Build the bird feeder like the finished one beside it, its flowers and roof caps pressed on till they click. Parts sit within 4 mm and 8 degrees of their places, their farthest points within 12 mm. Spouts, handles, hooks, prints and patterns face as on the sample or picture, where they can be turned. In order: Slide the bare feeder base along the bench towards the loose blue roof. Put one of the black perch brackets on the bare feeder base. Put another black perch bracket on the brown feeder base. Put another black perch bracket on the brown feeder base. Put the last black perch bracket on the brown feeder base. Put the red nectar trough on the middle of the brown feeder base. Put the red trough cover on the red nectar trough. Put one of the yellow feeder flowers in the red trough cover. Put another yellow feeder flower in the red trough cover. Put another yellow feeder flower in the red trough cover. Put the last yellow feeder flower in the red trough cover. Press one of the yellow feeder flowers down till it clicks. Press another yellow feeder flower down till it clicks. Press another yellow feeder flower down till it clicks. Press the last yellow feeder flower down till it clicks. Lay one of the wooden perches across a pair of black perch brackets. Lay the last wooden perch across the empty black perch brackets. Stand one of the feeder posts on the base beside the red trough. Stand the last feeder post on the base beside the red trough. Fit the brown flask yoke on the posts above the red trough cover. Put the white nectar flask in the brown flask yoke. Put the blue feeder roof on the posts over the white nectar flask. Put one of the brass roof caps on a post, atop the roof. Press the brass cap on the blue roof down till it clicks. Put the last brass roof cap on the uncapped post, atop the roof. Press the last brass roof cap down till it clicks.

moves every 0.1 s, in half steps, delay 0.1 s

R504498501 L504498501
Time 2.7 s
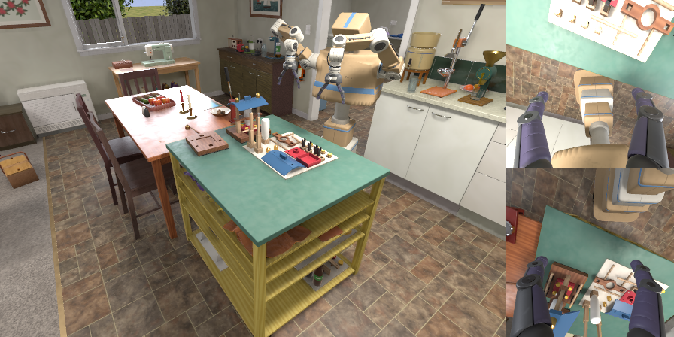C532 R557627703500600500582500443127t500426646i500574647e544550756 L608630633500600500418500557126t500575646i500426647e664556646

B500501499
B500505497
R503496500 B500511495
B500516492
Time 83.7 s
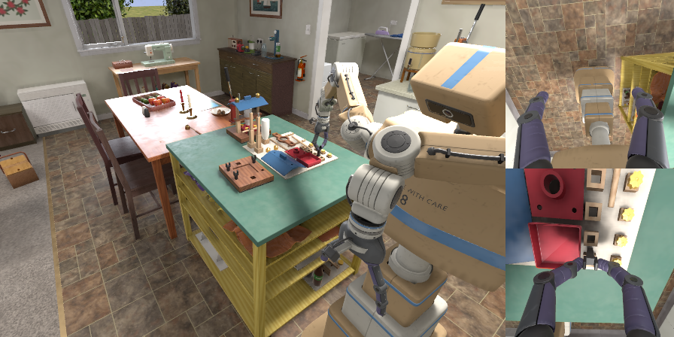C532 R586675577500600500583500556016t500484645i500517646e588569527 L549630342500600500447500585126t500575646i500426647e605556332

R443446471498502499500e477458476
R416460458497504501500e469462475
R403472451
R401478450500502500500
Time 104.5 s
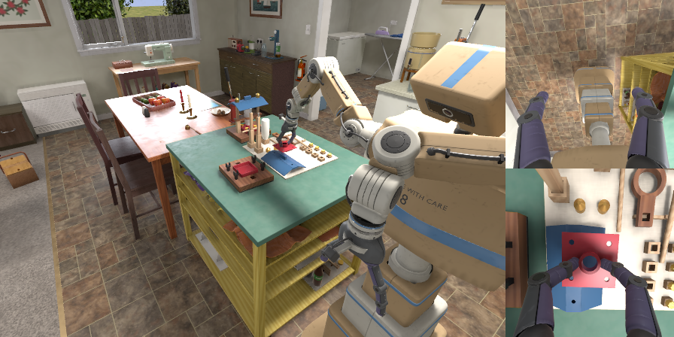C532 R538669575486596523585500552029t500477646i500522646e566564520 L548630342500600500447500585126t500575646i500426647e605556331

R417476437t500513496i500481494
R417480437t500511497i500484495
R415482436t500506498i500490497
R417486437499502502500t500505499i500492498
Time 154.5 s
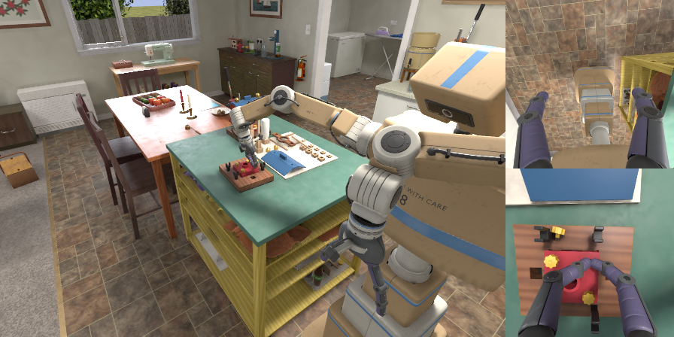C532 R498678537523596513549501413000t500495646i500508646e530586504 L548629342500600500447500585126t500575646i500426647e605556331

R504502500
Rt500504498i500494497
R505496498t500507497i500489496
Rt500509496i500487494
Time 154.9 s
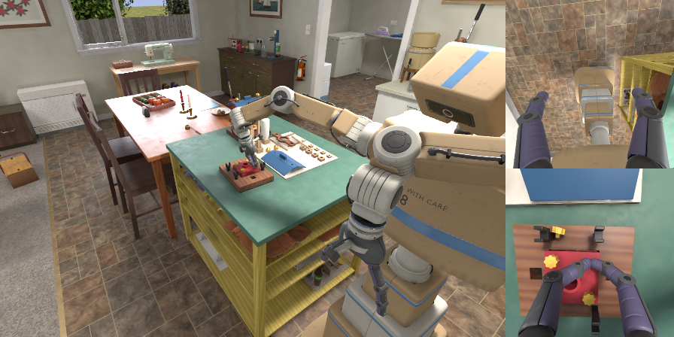C532 R498678537522596514549501413000t500495645i500508646e529587504 L549629342500600500447500585126t500575646i500426647e605556331

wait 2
Ri500487494
hold
R507492498499502502500t500508497i500488495
R517484496497504507500t500499499i500496498
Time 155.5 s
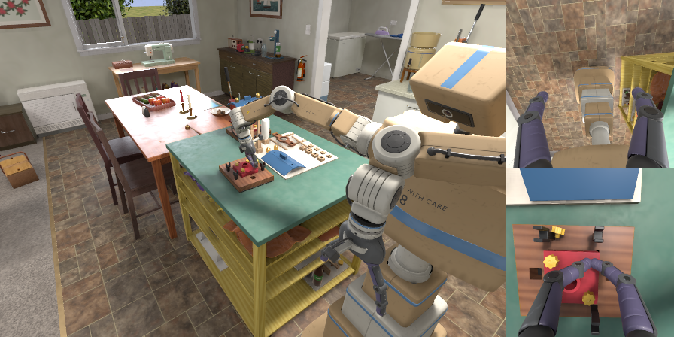C532 R498678537523596513549501413000t500496645i500507646e530586504 L548629342500600500447500585126t500575646i500426647e605556331

R528476494493504512500t500487500i500509500
R533474492492504514500t500483500i500516500
R534474490492502514500t500484501e562480550
R530476488492502514500e558474538
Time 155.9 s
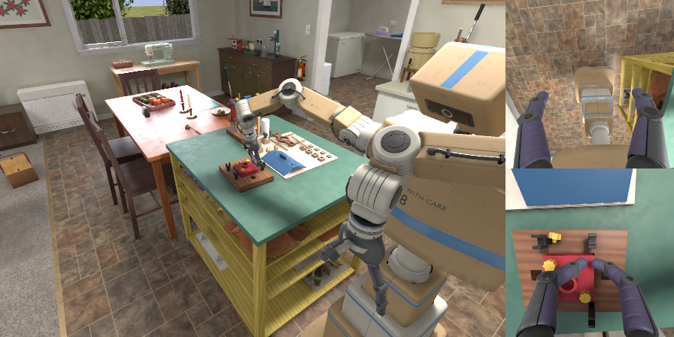C532 R502675536516598509546501411013t500485646i500514646e539583513 L549629342500600500447500585126t500575646i500426647e605556331

R534472490492504516500e563464531
R550468492489506522500t500499500e588450533
R566464496487508527500
R577472507484508530500
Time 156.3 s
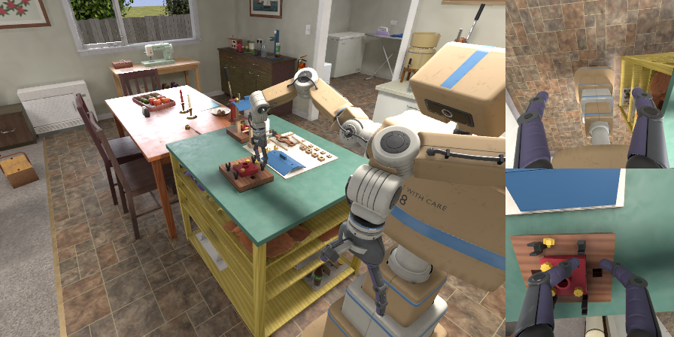C532 R509670534503600503544501410031t500476646i500523646e556574521 L548630342500600500447500585126t500575646i500426647e605556331

R576486519484508530500
R558508538483510532500
R533526554484510535500
R502536559487508533500
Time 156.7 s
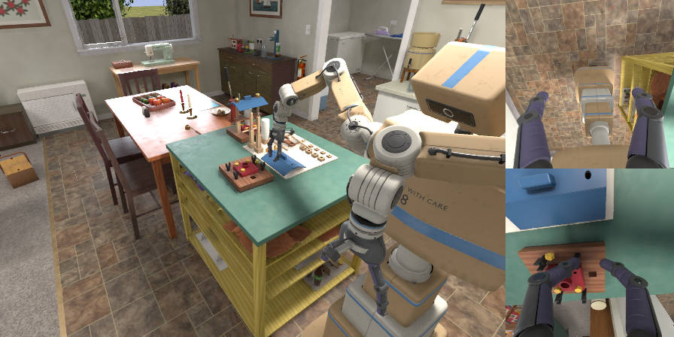C532 R522667538480598493538501407031t500476646i500523646e583570527 L549629342500600500447500585126t500575646i500426647e605556331

R480538557489508534500
R460534551489508534500
R451528547489510534500
R452520535492508531500
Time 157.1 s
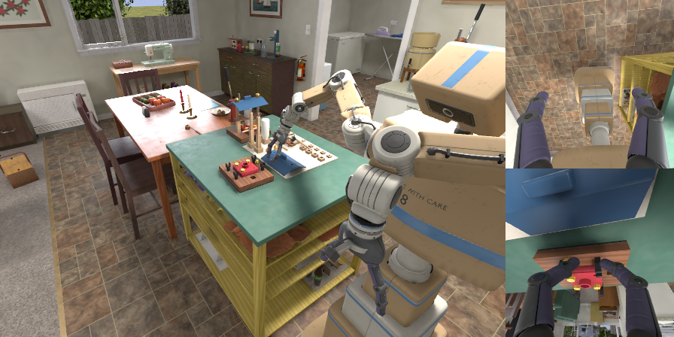C532 R518675550456589485532500405031t500476646i500523646e591583532 L549630342500600500447500585126t500575646i500426647e605556331

R457512526494506526500
R470506516497506518500
R483502510498504510500
R492502503
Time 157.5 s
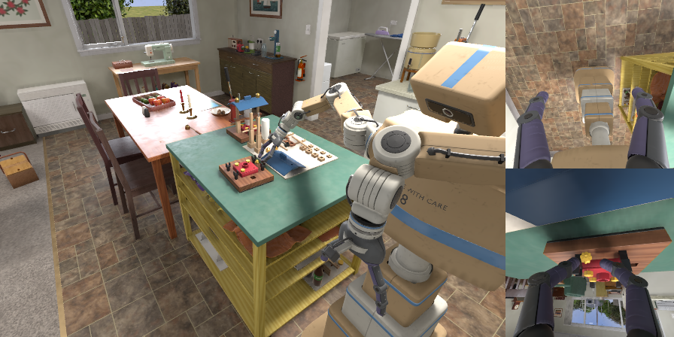C532 R508679556440578483528500404031t500476646i500523646e590595534 L549630342500600500447500585126t500575646i500426647e605556331

hold
R503500499
R504498500499502502500
hold
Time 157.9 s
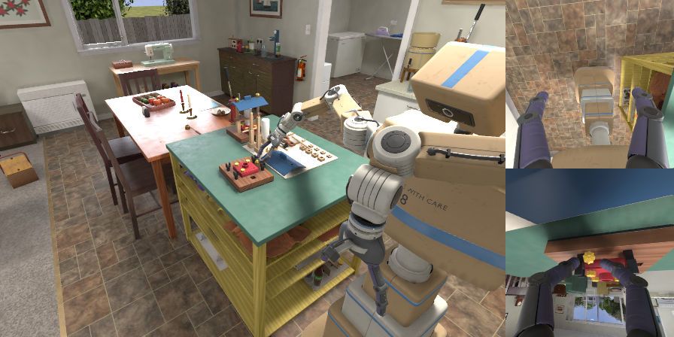C532 R507680556439577483527500404031t500476646i500523646e589597534 L549630342500600500447500585126t500575646i500426647e605556331

hold
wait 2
R501496498
R500496500
hold
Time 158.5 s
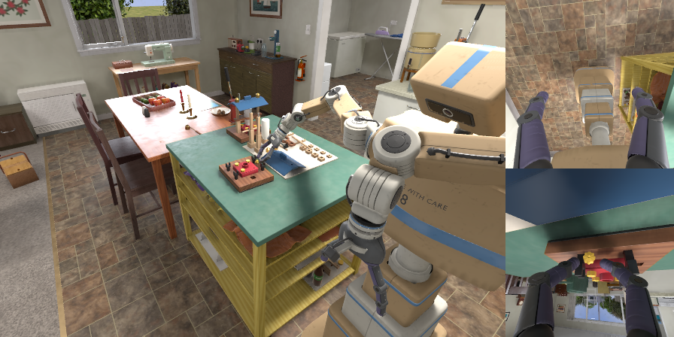C532 R507680556438577483526500403031t500476646i500523646e590597534 L549630342500600500447500585126t500575646i500426647e605556331

hold
hold
R499504497500496500500
R495512496502492501500
R491512496
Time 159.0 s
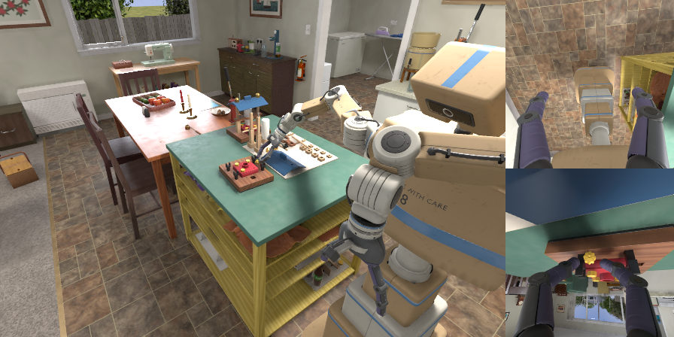C532 R506680556438577482527500404031t500476646i500523646e589597534 L549630342500600500447500585126t500575646i500426647e605556331

R491508496
R497504497
R501500498
hold
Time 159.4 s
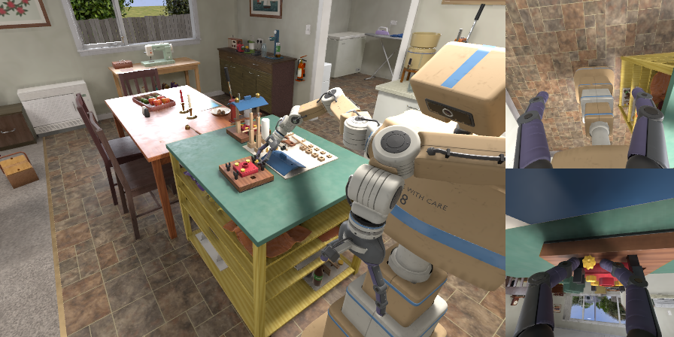C532 R504683556438577481530500404031t500476646i500523646e586599534 L548630342500600500447500585126t500575646i500426647e605556331

hold
hold
Rt500505500i500496500
hold
R503496499498500499500t500505500i500496500
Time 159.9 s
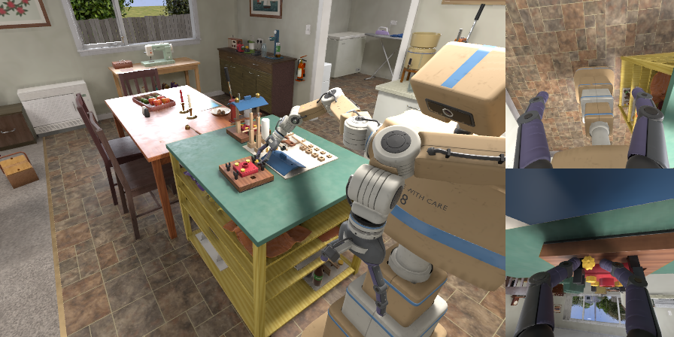C532 R504683556438577481530501404027t500479646i500522646e586599534 L549630342500600500447500585126t500575646i500426647e605556331

Rt500500499i500496500
R501496496500500500500t500500499i500496500
Ri500496500
R503496499i500496500
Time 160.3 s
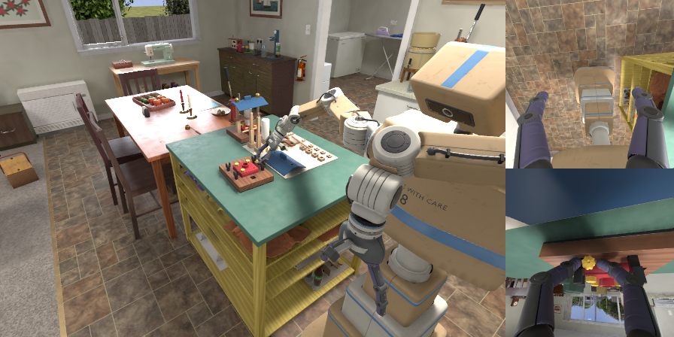C532 R504683556439577481529500404022t500479646i500517646e586599534 L549630342500600500447500585126t500575646i500426647e605556331

Rt500500501i500496500
Rt500500501i500496500
Ri500495500
Rt500504498i500496498
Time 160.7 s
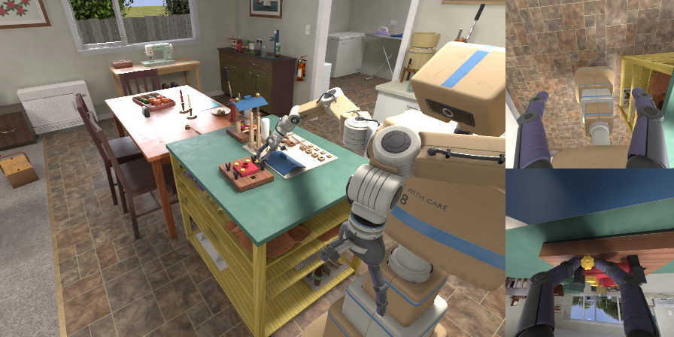C532 R504683556439577481530500404019t500478647i500513647e586599534 L549630342500600500447500585126t500575646i500426647e605556331

Rt500508497i500492496
Rt500511496i500487494
hold
hold
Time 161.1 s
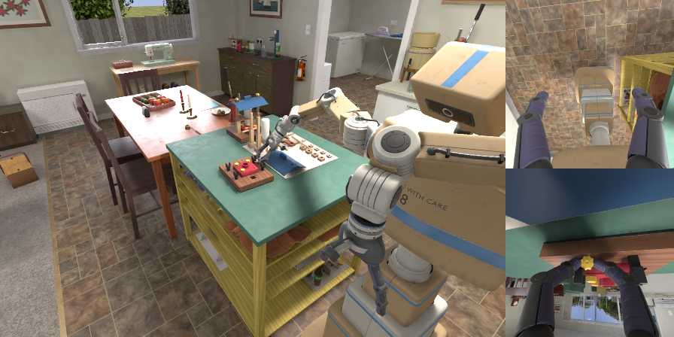C532 R504683556439577481529500404016t500479646i500512646e586599534 L549630342500600500447500585126t500575646i500426647e605556331

R514488497t500511496
R522482498501498498500
R522478498504492491500t500510497
R513478494507484483500
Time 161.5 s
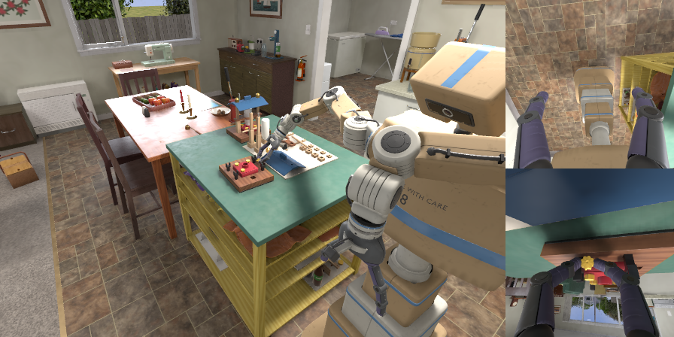C532 R507681556440578481530500405016t500480646i500512646e587598534 L549630342500600500447500585126t500575646i500426647e605556331

R504478491509480478500
R500478489510476474500
R499478487513476473500
R497480486515476474500
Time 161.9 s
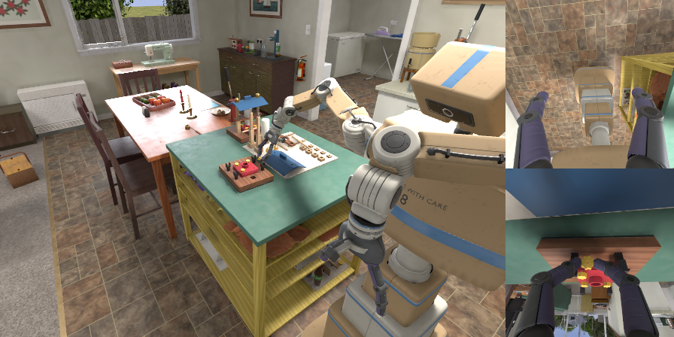C532 R508677554457588479545500411016t500480646i500512646e579589533 L548630342500600500447500585126t500575646i500426647e605556331

R496480483514476475500
R496480483516476476500
R496480483518476477500
R496482483518476477500
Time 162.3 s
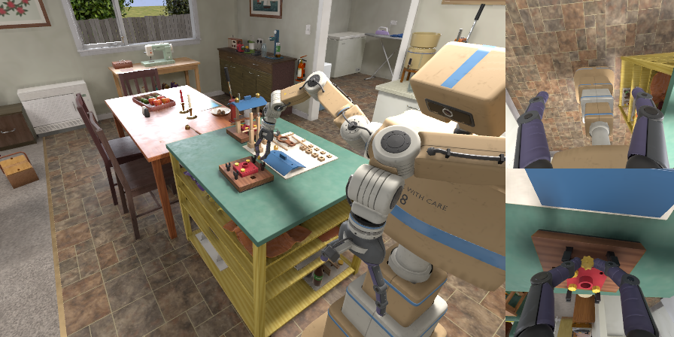C532 R507674551477596484560501420016t500480646i500512646e566581528 L548630342500600500447500585126t500575646i500426647e605556331

R494482483518476477500
R494484483519476479500
R494484483521476480500
R495484481523476481500
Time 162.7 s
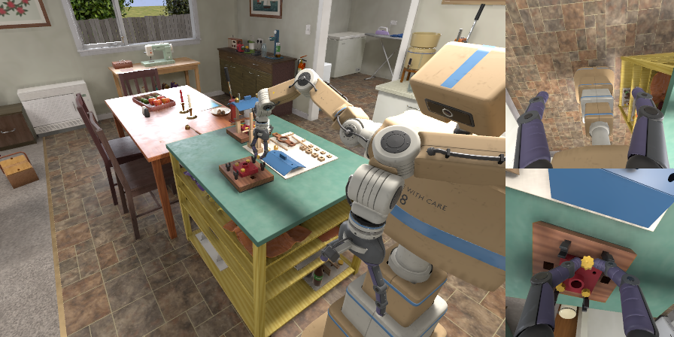C532 R505671548495600495573500432016t500480646i500512646e555577522 L548630342500600500447500585126t500575646i500426647e605556331

R495484481524476482500
R495486481524476484500
R495486481524476484500
R495488479523476485500
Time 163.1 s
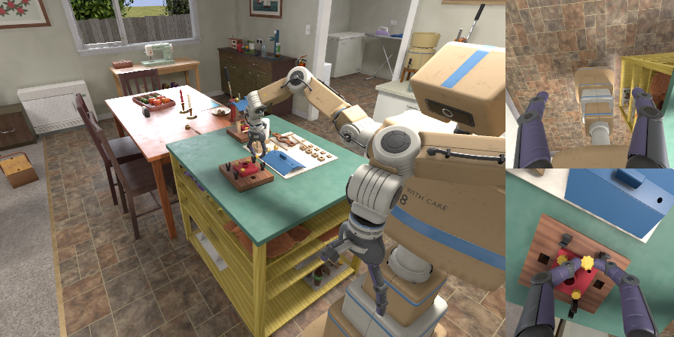C532 R504669544508599512584500446016t500480646i500512646e546572514 L548630342500600500447500585126t500575646i500426647e605556331

R494490478525476486500
R494492478527476487500
R494494478528476489500e464500460
R494498478527476491500
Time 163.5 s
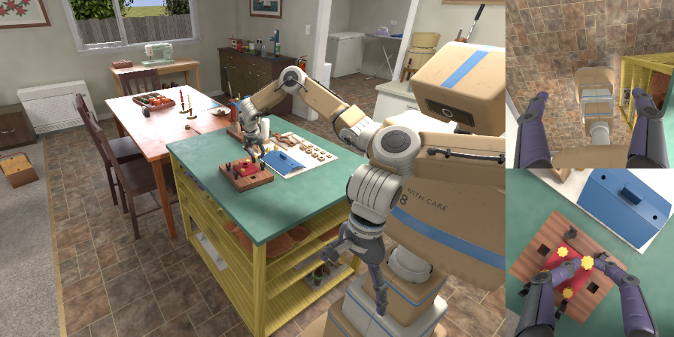C532 R502667541514593533592500461016t500480646i500512646e538569505 L548630342500600500447500585126t500575646i500426647e605556331

R495502479527476491500
R497508481527476491500
R498512484528476494500
R499516487527476496500
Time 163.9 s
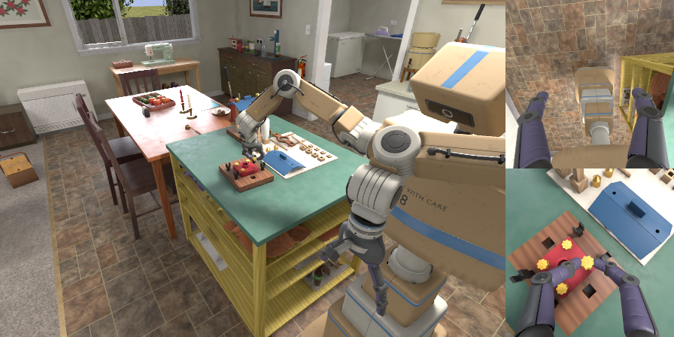C532 R500669537512584553598500478016t500480646i500512646e531570496 L548629342500600500447500585126t500575646i500426647e605556331

R502518490529476497500
R503518493529476497500
R502516494524478499500e472534467
R503514497519482501500e480536486
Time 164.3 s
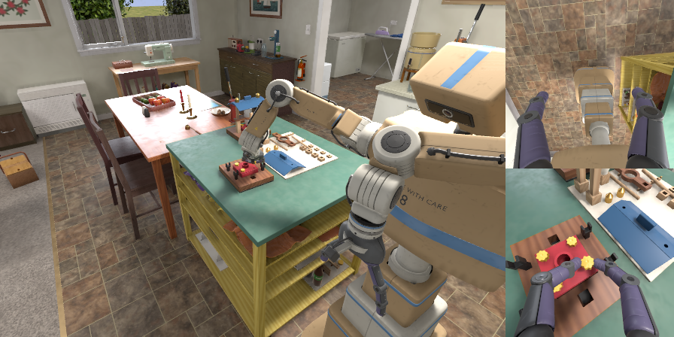C532 R499673536503570571600500496016t500480646i500512646e524574487 L548629342500600500447500585126t500575646i500426647e605556331

R504510500513490501500e486530492
R504508500508494501500
R503506499
R503502499
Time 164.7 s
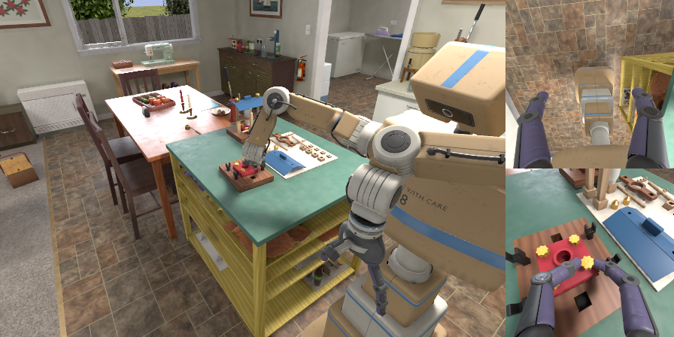C532 R500676536498564577600500503016t500480646i500512646e521580485 L548630342500600500447500585126t500575646i500426647e605555331

R503500499
hold
hold
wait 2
R504500500
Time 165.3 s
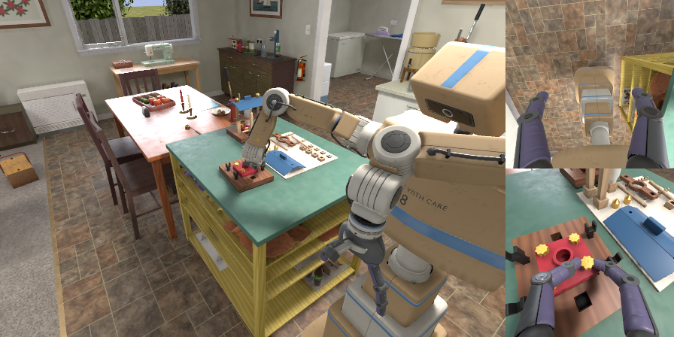C532 R499676536498564577600500503016t500480646i500512646e521581484 L548629342500600500447500585126t500575646i500426647e605555331

R506504500
R504506500
R504508500
R503506499
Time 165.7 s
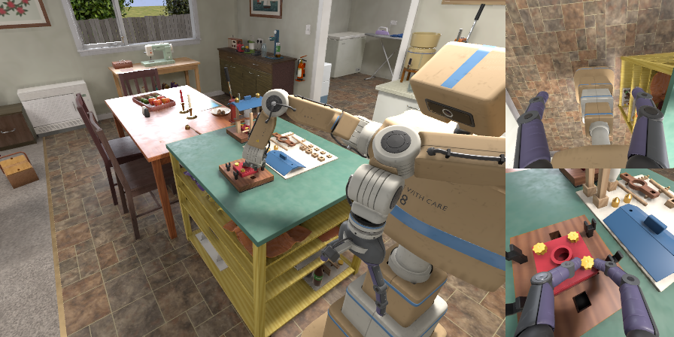C532 R500678536498564577600500503016t500480646i500512646e520582484 L548629342500600500447500585126t500575646i500426647e605555331

R504502501
R503496499
hold
hold
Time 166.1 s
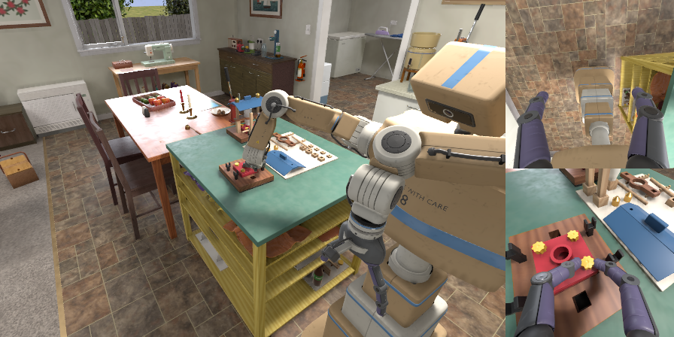C532 R500678536497564577600500503016t500480646i500512646e520583484 L549630342500600500447500585126t500575646i500426647e605556331

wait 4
R504500501
hold
R503496499
hold
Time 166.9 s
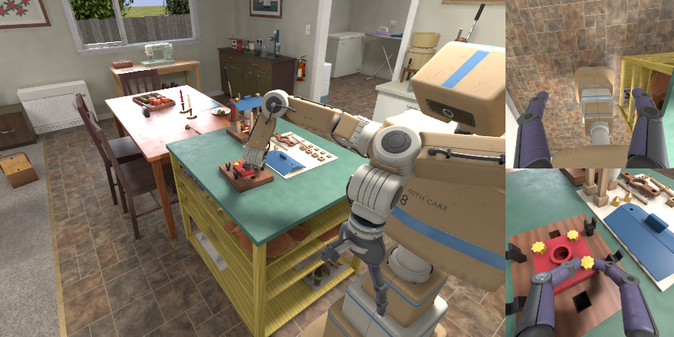C532 R500679536497564577600500503016t500480646i500512646e520583484 L549629342500600500447500585126t500575646i500426647e605555331

hold
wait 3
Rt500508497i500488495
R502496501t500504499i500494498
R500496500t500499500i500501500
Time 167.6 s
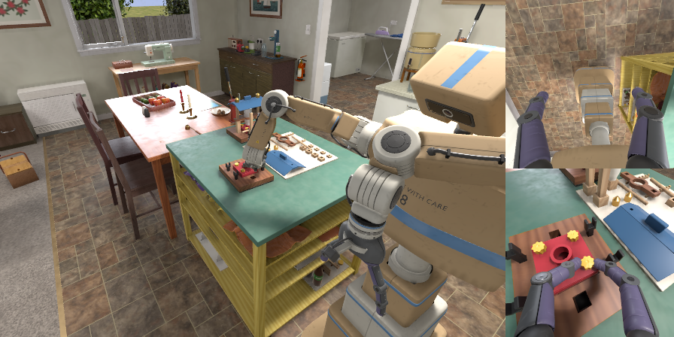C532 R500678536498564577600500503016t500480646i500512646e520583484 L548629342500600500447500585126t500575646i500426647e605555331

Rt500497500i500503500
Rt500496500i500504500
R502494501
hold
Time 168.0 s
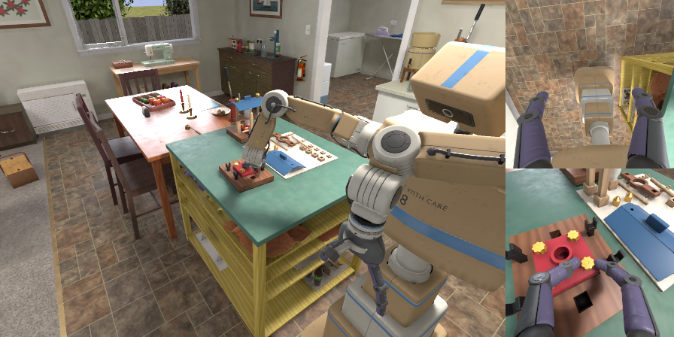C532 R499678536498564577600500503022t500477646i500516646e520583484 L548629342500600500447500585126t500575646i500426647e605555331

R503492499
R503488499t500499500
R503482499
R503478499i500501500
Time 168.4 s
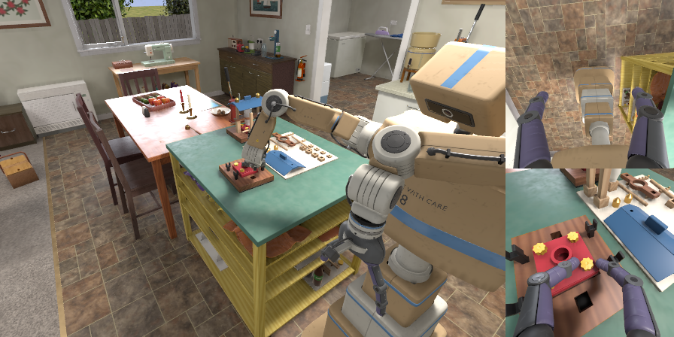C532 R499677536498564577600500503025t500476646i500517646e520582484 L548630342500600500447500585126t500575646i500426647e605555331

R503476499t500503500i500504500
R503482499i500504500
R504488501t500502500
Ri500502500
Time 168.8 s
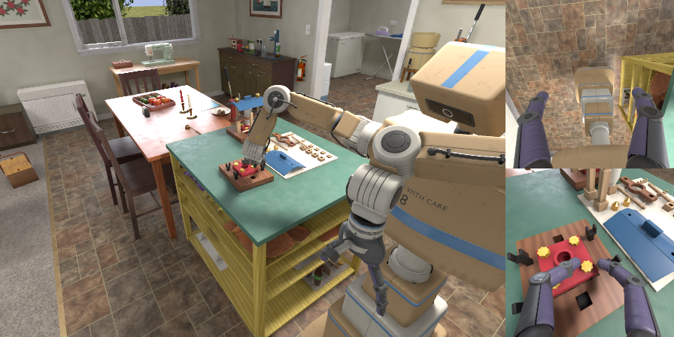C532 R499674536498564577600500503026t500478646i500520646e522579485 L549629342500600500447500585126t500575646i500426647e605555331

hold
R503496499
hold
R503496499500502500500t500505500i500496500
R500492496496506500500
R497486490494512500500t500505500i500496500
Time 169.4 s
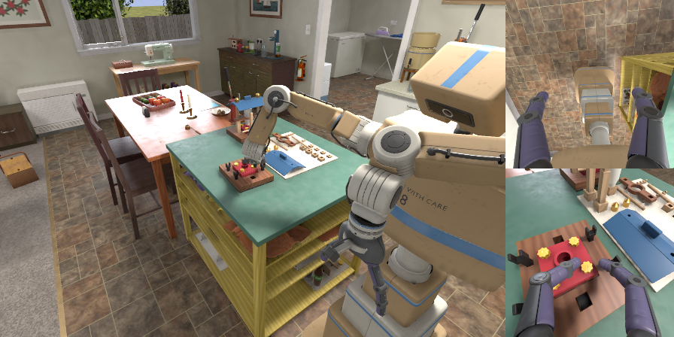C532 R499674536498564577600500503026t500479646i500521646e522579485 L548629342500600500447500585126t500575646i500426647e605555331

R497482486489518500500t500505500i500496500
R495478481487524501500t500505500i500496500
R492474477484528502500t500505500i500496500
R490472477484532502500t500505500i500495500
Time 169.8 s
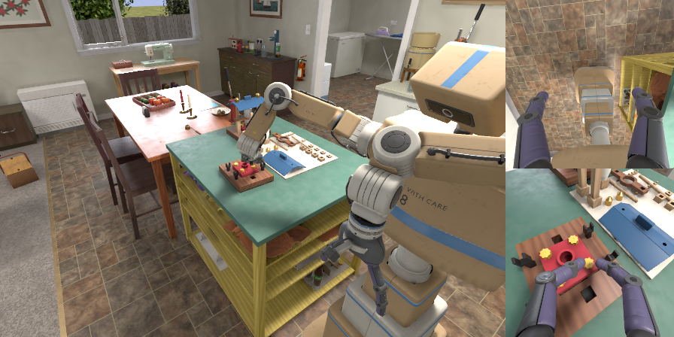C532 R498671533507570571600500490013t500486646i500516646e523576485 L548629342500600500447500585126t500575646i500426647e605555331

R492472476483532504500t500505500i500495500
R494474476485532505500t500505500i500495500
R492474477484532507500t500505500i500495500
R492474477484530507500t500503500i500495500
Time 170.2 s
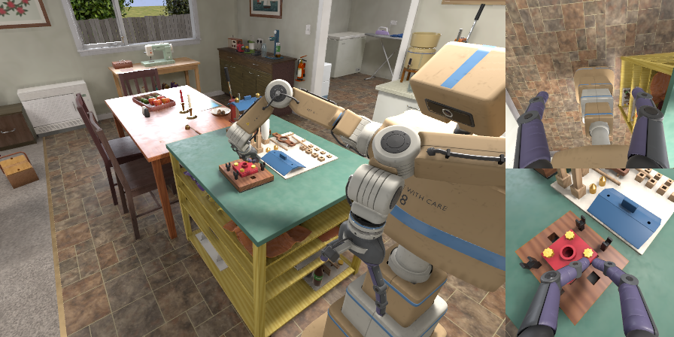C532 R496666528520578559595500467002t500492646i500510646e523575485 L548630342500600500447500585126t500575646i500426647e605555331

R492472477484530507500i500495500
R494472476484532509500t500504499i500495498
R494474476486532509500t500505498i500494497
R494474476486532509500i500494497
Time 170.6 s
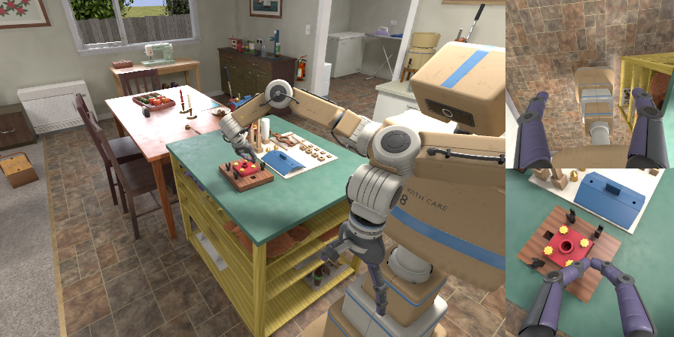C532 R493661523528585545585500447000t500494647i500508647e523575484 L548630342500600500447500585126t500575646i500426647e605555331

R494474476487532510500e496500488
R494474478487532512500e499496491
R497474481489528511500e500494494
R500478485492522510500e501494498
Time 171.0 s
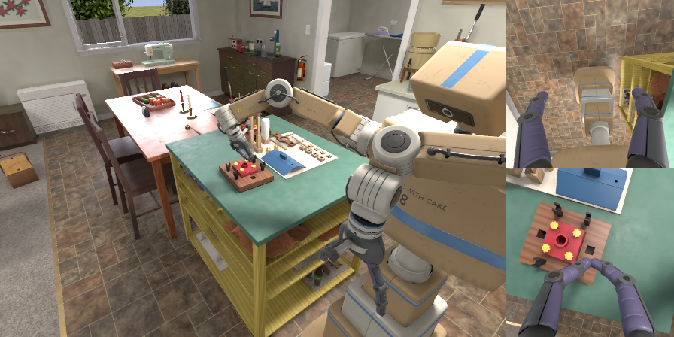C532 R491657517529591529570500429000t500495646i500508647e523574483 L548629342500600500447500585126t500575646i500426647e605555331

R501484487495516507500t500503498i500495498e501496498
R502490490496512505500
hold
hold
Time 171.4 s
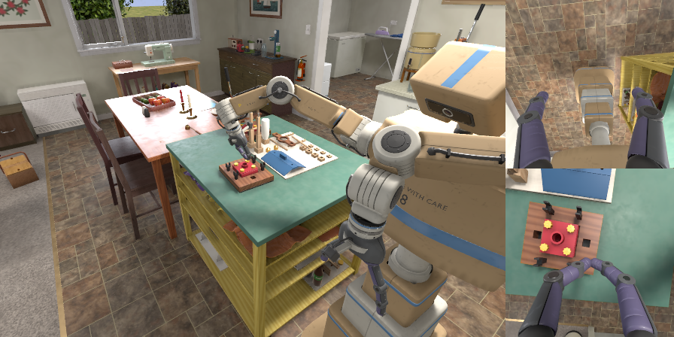C532 R490654515528594521560500420000t500495646i500508647e524572484 L548629342500600500447500585126t500575646i500426647e605555331

hold
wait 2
R507496498t500503499
hold
Ri500496498
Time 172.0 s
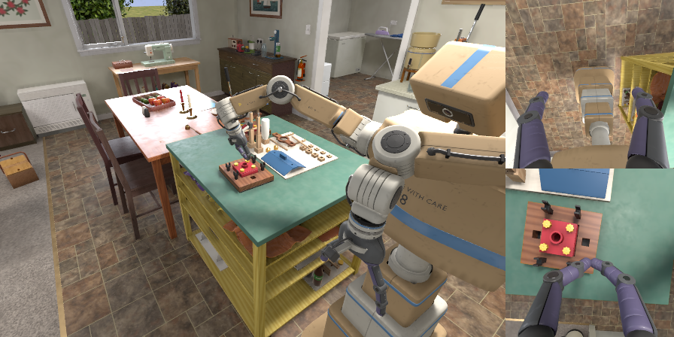C532 R490654514528594520560500420000t500495646i500508647e524571484 L548629342500600500447500585126t500575646i500426647e605555331

Rt500503498
hold
Rt500502498
B495496500
B486489500
B476481500
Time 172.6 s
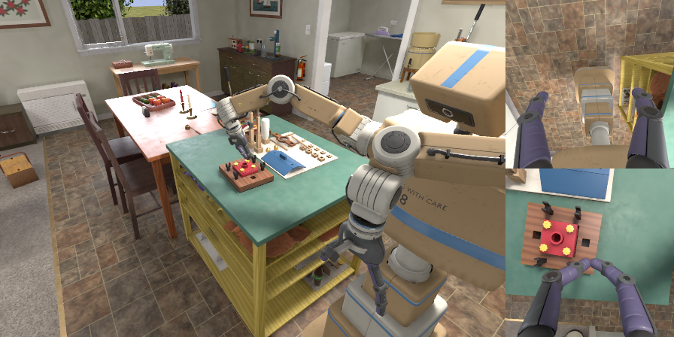C532 R491653515528594521560500420000t500494645i500507646e525571485 L549630343500600500447500585126t500575646i500426647e605555332

B468475500
B463471500
B460469500
B459468500
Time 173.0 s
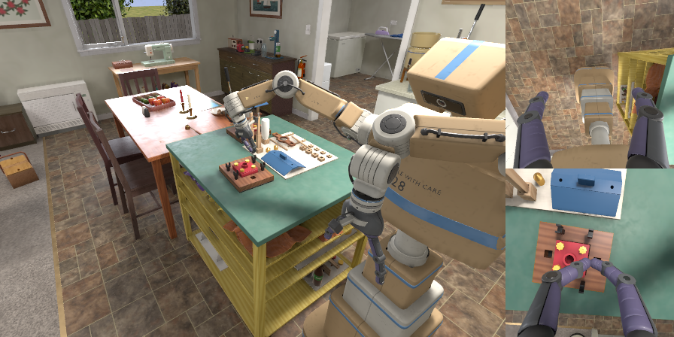C532 R497654533528594520560500420000t500494645i500507646e530571500 L555629361500600500447500585126t500575646i500426647e611555347

B463471500
B469476500
B476481500
R504496495 B486489500
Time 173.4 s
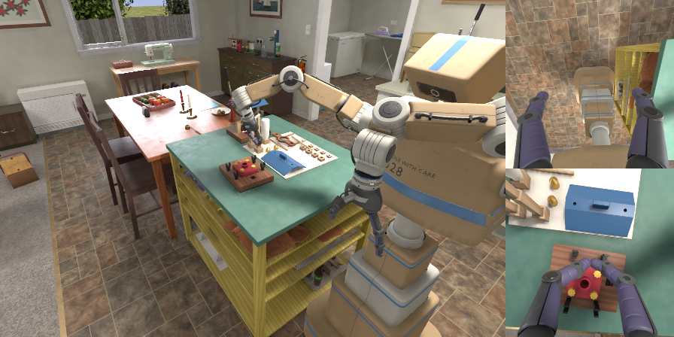C532 R503654550528594520560500420000t500494645i500507646e537571518 L562629378500600500447500585126t500575646i500426647e617555365

hold
hold
hold
hold
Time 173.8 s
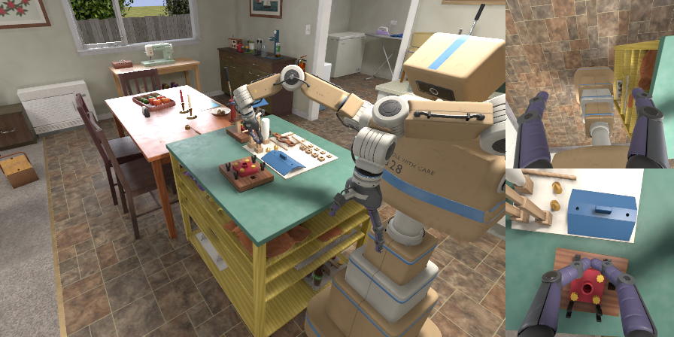C532 R504654552528594521560500420000t500494645i500507646e538571522 L562630380500600500447500585126t500575646i500426647e619556369

hold
R506500502 L506502502
R503512497e496514488 L503516497e500516506
R504530495e497528486 L503532497e502528507
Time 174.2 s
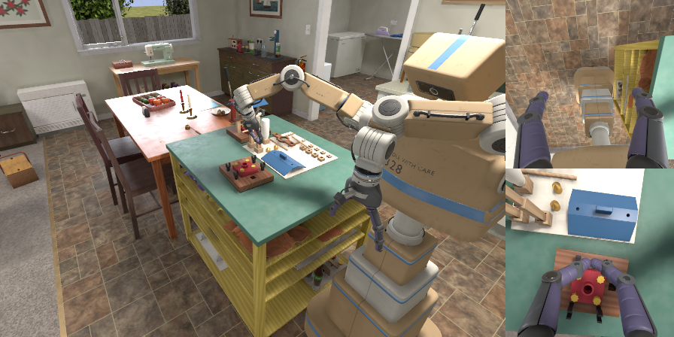C532 R504654553528594520560500420000t500494645i500507646e538571523 L562630380500600500447500585126t500575646i500426647e619555369

R505542498e498538488 L505544498e502538507
R504542500i500497498e497538490 L504544500e500538504
R504536500t500502499e497536490 L504538500e502536505
R503520499e497524490 L504522500e503524508
